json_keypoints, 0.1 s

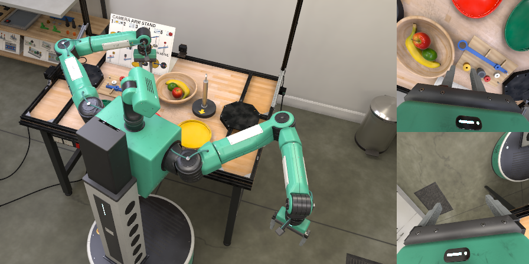R 80 -683 186, 0 0 -100, 0 100 0, 110. L 528 328 172, -1 -1 -100, -58 82 0, 37. Base. Camera -740 -764 1584, 57 34 -75, 55 -84 4
{"right": {"points": [80.3, -683.3, 305.6, 80.0, -748.1, 185.5, 80.1, -618.1, 185.8]}, "left": {"points": [528.9, 328.5, 291.8, 511.7, 351.1, 171.7, 544.7, 304.3, 171.8]}, "base": [0.0, 0.0, 0.000]}

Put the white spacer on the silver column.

{"right": {"points": [80.0, -683.3, 305.5, 79.9, -748.2, 185.4, 79.9, -618.2, 185.6]}, "left": {"points": [516.4, 377.6, 272.1, 499.2, 400.0, 152.0, 532.6, 353.5, 152.2]}}
